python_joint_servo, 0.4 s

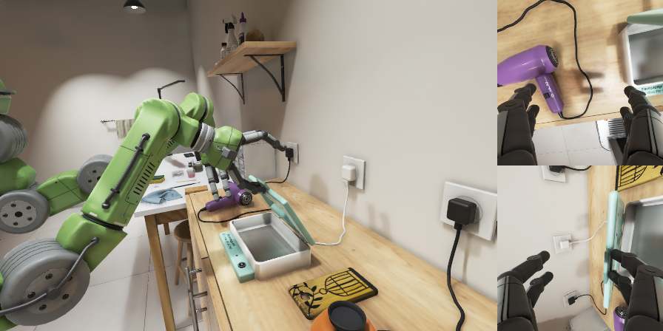R joints -32 9 60 69 123 100 -9, 663 30 219, 86 2 -50, -50 3 -86, 90, tips 18 -53 147, 18 53 147, -18 53 147, -18 -53 147. L joints 7 11 84 31 62 -150 133, 596 258 113, 20 2 -98, -21 -98 -7, 126, tips 18 74 147, 18 -74 147, -18 -74 147, -18 74 147. Torso joints 546. Camera 451 -491 365, 30 92 -24, 94 -32 -7
right.servo_j([-0.551, 0.163, 1.049, 1.210, 2.144, 1.749, -0.155])
right.gripper.move(0.090)
right.move_thumb(0.018, -0.053, 0.147)
right.move_index(0.018, 0.053, 0.147)
right.move_middle(-0.018, 0.053, 0.147)
right.move_ring(-0.018, -0.053, 0.147)
left.servo_j([0.114, 0.185, 1.458, 0.542, 1.078, -2.620, 2.316])
left.gripper.move(0.126)
left.move_thumb(0.018, 0.074, 0.147)
left.move_index(0.018, -0.074, 0.147)
left.move_middle(-0.018, -0.074, 0.147)
left.move_ring(-0.018, 0.074, 0.147)
torso.move(0.546)

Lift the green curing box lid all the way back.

right.servo_j([-0.471, 0.466, 0.897, 0.983, 2.261, 1.621, -0.119])
right.move_index(0.018, 0.054, 0.147)
right.move_middle(-0.018, 0.051, 0.147)
left.servo_j([0.122, 0.201, 1.443, 0.543, 1.070, -2.612, 2.302])
